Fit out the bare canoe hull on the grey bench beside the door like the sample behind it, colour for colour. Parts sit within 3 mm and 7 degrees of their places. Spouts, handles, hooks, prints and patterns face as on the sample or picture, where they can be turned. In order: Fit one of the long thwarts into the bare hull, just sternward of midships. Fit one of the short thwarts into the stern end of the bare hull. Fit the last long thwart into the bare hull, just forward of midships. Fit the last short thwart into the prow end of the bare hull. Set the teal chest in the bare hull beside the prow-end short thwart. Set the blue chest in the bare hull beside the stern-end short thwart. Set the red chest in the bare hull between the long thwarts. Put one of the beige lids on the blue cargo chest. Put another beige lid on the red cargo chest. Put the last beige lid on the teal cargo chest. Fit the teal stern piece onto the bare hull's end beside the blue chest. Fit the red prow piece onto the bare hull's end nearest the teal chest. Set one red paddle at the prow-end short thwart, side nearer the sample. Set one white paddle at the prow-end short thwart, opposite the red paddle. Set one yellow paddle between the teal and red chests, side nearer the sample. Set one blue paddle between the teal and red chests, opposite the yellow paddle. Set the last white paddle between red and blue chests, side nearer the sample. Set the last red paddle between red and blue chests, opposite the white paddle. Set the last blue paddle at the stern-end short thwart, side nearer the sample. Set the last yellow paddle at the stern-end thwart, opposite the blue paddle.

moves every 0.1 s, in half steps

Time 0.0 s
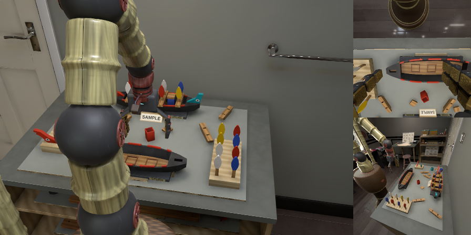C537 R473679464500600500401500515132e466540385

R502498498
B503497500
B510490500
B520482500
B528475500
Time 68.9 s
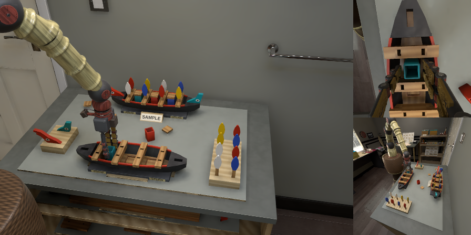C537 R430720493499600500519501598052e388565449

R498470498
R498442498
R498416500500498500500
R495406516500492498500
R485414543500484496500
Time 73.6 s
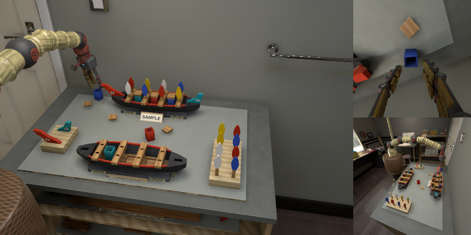C537 R390719622512598518419499558052e362622508

R500536490
R502536494
R502530494
R500520496
R500506496
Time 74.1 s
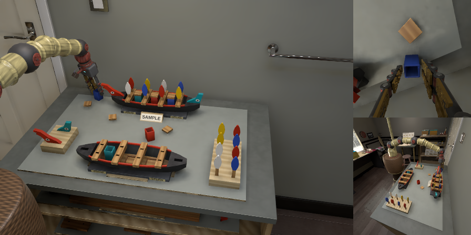C537 R390728621512598518419499558047e362627509

hold
hold
hold
R500496494500500500480
hold
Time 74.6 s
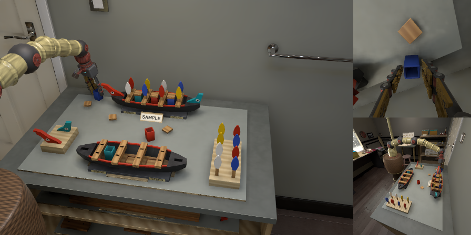C537 R390728621512598518419500558047e362627509

R500496496
hold
hold
hold
R502492494
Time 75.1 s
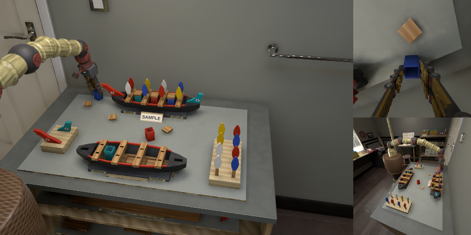C537 R390728621512598518419500558036e362627509

R502476494
R500456496
R500442496
R500442494
R500450494
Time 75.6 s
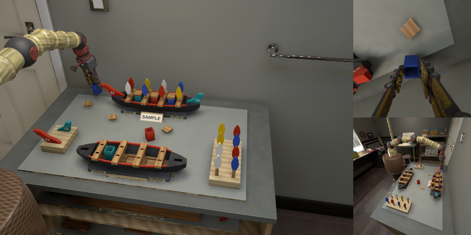C537 R390717621512598518419499558036e362620508

R500464496
R502480496
hold
hold
hold
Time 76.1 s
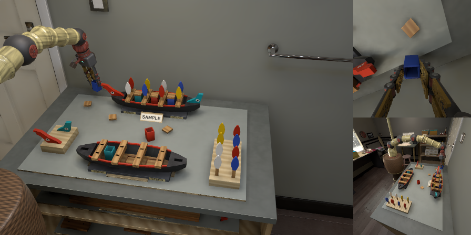C537 R391714621512598518419500558036e362618508

R500476494500504500500
R502454492500508500500
R506424486500512500500
R511406474500516500500
R521400459500518500500
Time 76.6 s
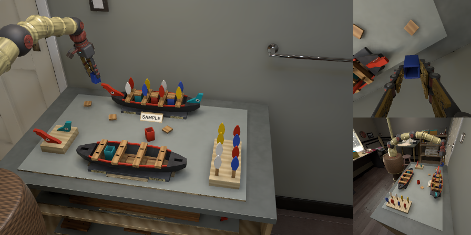C537 R392698618514597517425499566036e361608505

R530410445500518500500
R542434429498518500500
R549460416498518500500
R555482408498520500500
R555494406498520500500
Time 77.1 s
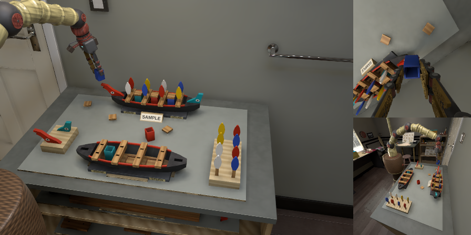C537 R404686597517597515438499578036e365586492

R555498404498518500500
R555498404498518500500
R553496404500518500500
R553496404500520500500
R555494404498520500500
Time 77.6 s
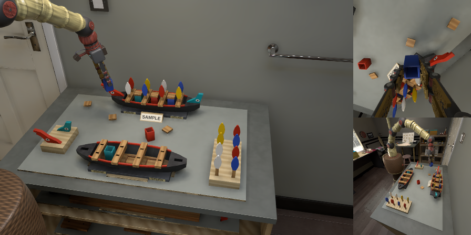C537 R419686572519597512452499588036e370572477

R553496404498518500500
R553498406498518500500
R553498406498520500500
R553496406498520498500
R553496404498518498500
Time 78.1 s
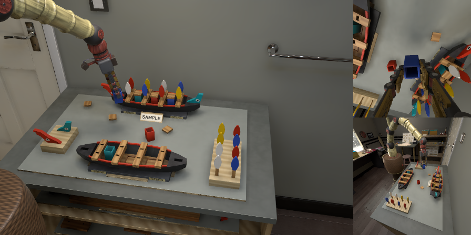C537 R435686547521597508468499595036e375564465

R553494406498518500500
R551496406498518500500
R551498406498518500500
R551496406500520498500
R551496406500520498500
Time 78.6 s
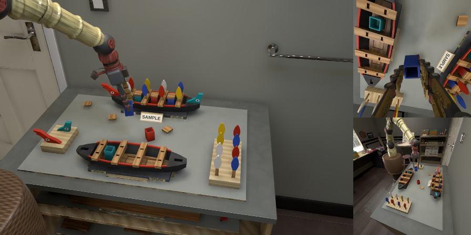C537 R448686525521598504483499599036e380559453

R551496406498518500500
R551496406498518500500
R553498406498518498500
R551504406498520498500
R549514410500520500500
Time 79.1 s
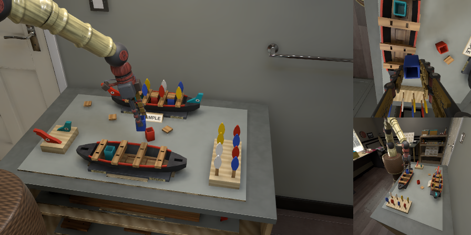C537 R465687497522598500503500600036e385557442

R541538421500518500500
R534562435498518498500
R523578455498518498500
R513580476500514498500
R502572488500508498500
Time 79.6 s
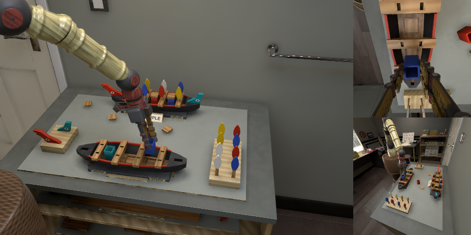C537 R473706485521598496518500598036e396564442

R496558496500504498500
R496542498
R496528500
R496512498
hold
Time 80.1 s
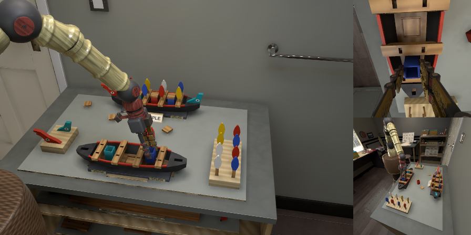C537 R472715484522598496519500598036e400570445

hold
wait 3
R498498500
R496496502
R496496502
hold
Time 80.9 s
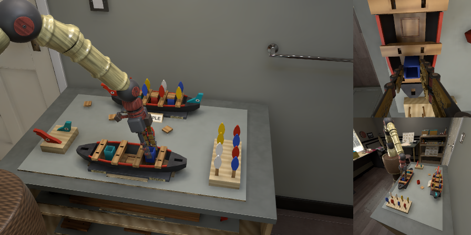C537 R472715485522598496519500598036e399570445

hold
hold
R498500498
R498504498
R498506496
R498506498
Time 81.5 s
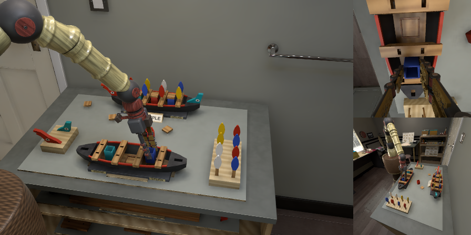C537 R472716485522598496519500598036e400571445

R498506498
R498506498
R496506498
R496506498
R498504498
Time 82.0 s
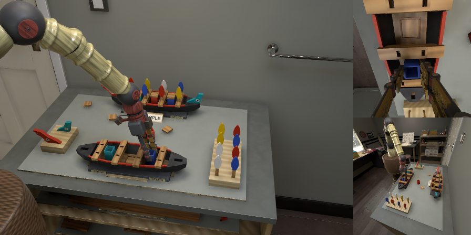C537 R472719485522598496519500598036e401573446

R498496498
hold
hold
hold
hold
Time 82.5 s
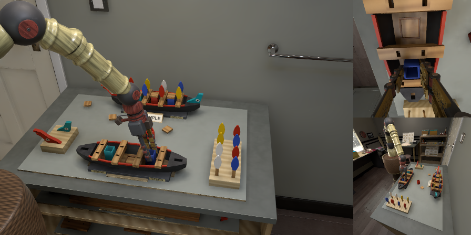C537 R472719485522598496519500598036e401573446

hold
hold
R498494498
R498492498
hold
R498494496
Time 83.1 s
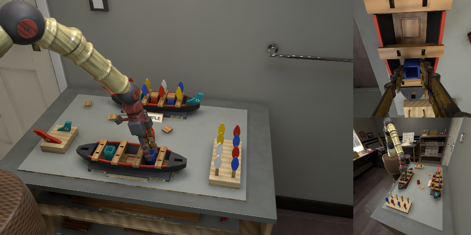C537 R472718485522598496519500598036e401572446

R498496496
R498498498
R498502498
R498504498
R498504498
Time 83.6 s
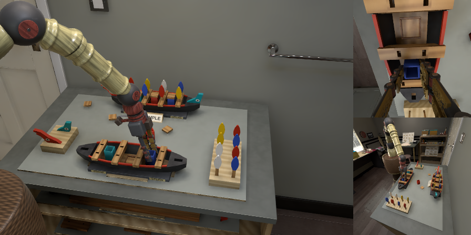C537 R472719485522598496519500598036e401573446

R498504498
R496504498
R496502498
R498496498
hold
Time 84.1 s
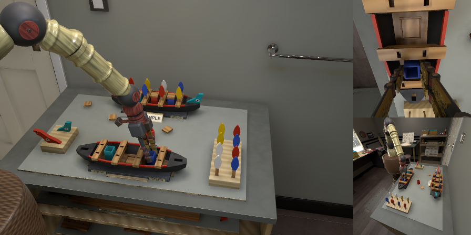C537 R472720484522598496519500598036e401573446

hold
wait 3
R496496498500500500516
hold
hold
hold
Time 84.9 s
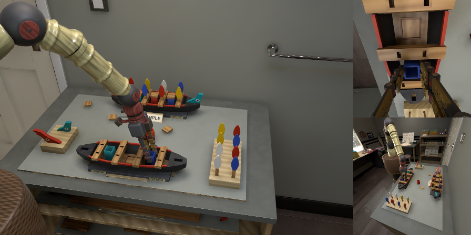C537 R472720484522598496519500598036e401573446

hold
hold
hold
hold
R498494498
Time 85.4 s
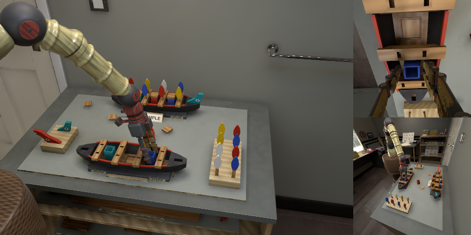C537 R472720484522598496519500598052e401573446

R498482498
R498464502
R497448522500492504500
R493442544500482510500
R492454570502474512500
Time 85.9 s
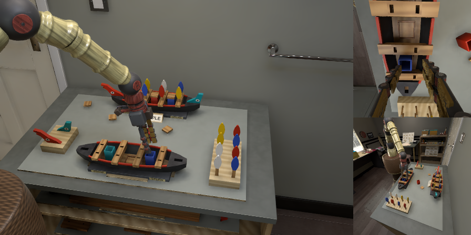C537 R471711489519598497513500599052e399569446

R491472588500470514500
R491486596500470514500
R491494600500470512500
R489502596500470512500
R487506594500470512500
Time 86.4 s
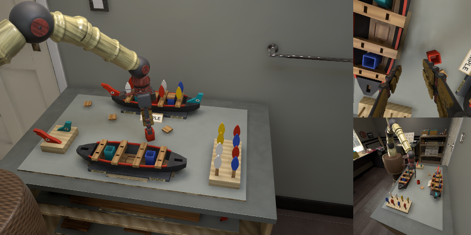C537 R469708517506600500482501598052e402576457

R489514584500474512500
R490520572498476510500
R492526556500480506500
R495528540502484502500
R495526520502490500500
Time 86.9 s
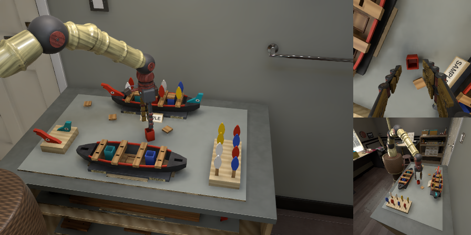C537 R467715534499600499463500593052e405589469

R496520508502494500500
R498510500
hold
hold
hold
hold
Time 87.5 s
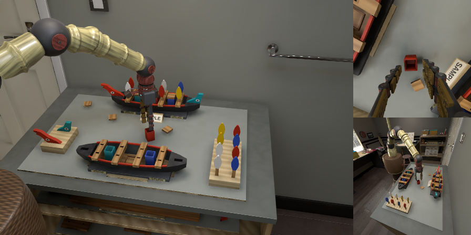C537 R467718535499600500462500592052e406592470

R498510496
R500526492
R500536492
R500536496
R496530498
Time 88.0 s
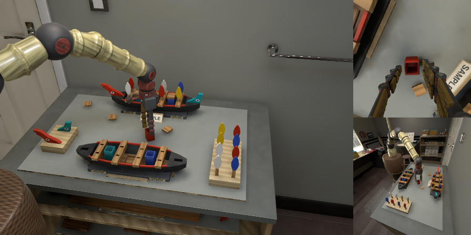C537 R468724534499600500462500592052e408596471

R496520498
hold
R498498498
hold
hold
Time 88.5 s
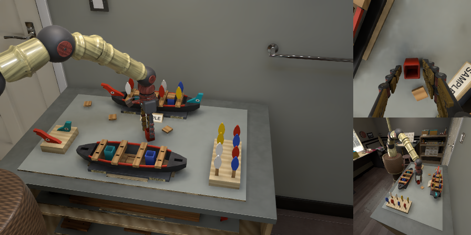C537 R468728534499600500462500592052e408598472

R498496498500500500475
hold
hold
hold
hold
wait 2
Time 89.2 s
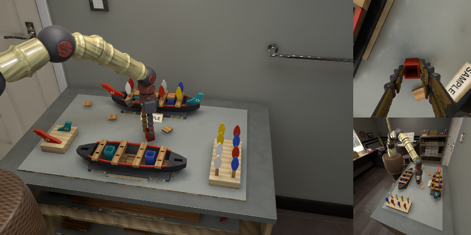C537 R468728534499600500462500592036e408598472

hold
R498494498
R498476498
R498456498
R498442500
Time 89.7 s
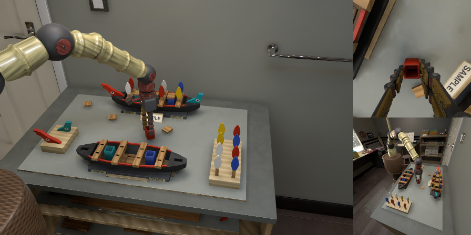C537 R468724534499600500462500592036e407595471

R496440498
R496450498
R498466498
R498482498
hold
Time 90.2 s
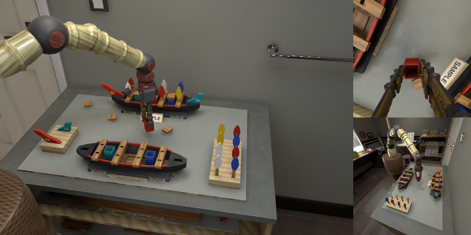C537 R468714534499600500462500592036e406589469

hold
R498496498
R498492496
R496478494500504498500
R494460486500512498500
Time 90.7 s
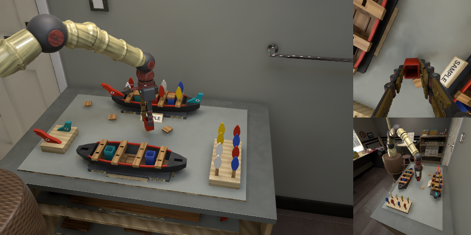C537 R467712533500600500464500593036e405588468

R485444464500520500500
R474438439500524500500
R467442421500528500500
R465454409498530502500
R463474405498530502500
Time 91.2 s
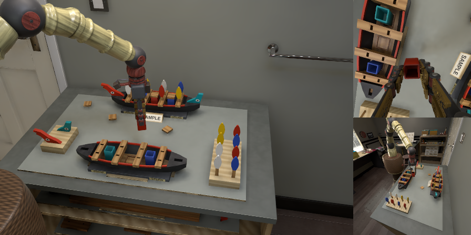C537 R461698515500600501488499599036e398571456

R461486405498530502500
R461500403498530502500
R463512405498528500500
R467532419498526500500
R474546441498524500500
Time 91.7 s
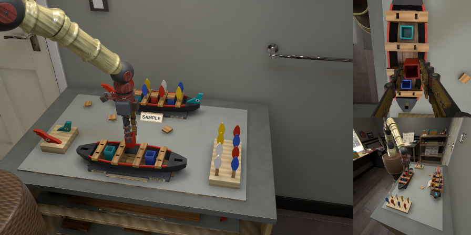C537 R452703491500600500514500599036e392562443

R485552468498516500500
R496550490
R498540498
R496526498
R496508498
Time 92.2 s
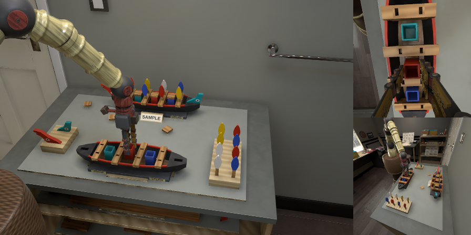C537 R451714489500600499519501598036e396567445

hold
hold
hold
hold
R500498498
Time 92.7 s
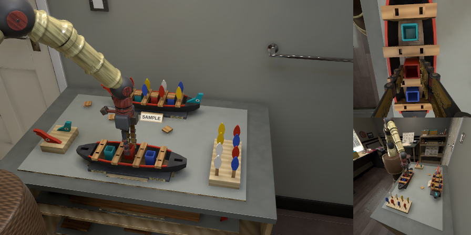C537 R451714489500600500519500598036e396567445

R500502496
R500504496
R498506496
R498506498
R498506498
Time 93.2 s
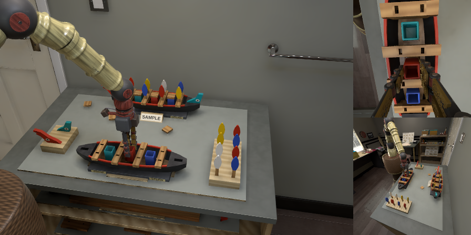C537 R451717489500600500519500598036e397568446

R498506498
R498506498
R498506498
R498506498
R498506498
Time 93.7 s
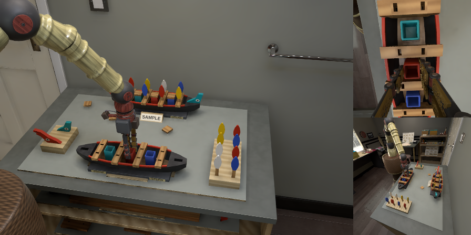C537 R451719488500600500519500598036e398570447

R498506498
R496504498
R498496498
hold
hold
